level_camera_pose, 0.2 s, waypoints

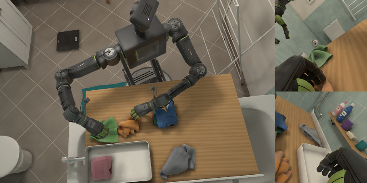R -329 1204 259, 19 98 -11, 86 -22 -46, 30, tips 15 24 125, 21 69 125, 4 69 125, -13 70 122, -28 72 109. L -159 1361 401, -41 91 -12, 87 42 27, 27, tips 15 -25 124, 21 -67 125, 4 -67 125, -13 -68 122, -28 -70 109. Base. Camera 2248, -10 92 38, 99 11 0
R418801315519598489586478454030t500500500i500500500m500500500r500500500l500500500 L460840350459591488587542527027t500500500i500500500m500500500r500500500l500500500 B500500500

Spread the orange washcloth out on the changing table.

L460840350459591488587542527020t500497500i500504500m500505500r500505500l500505500
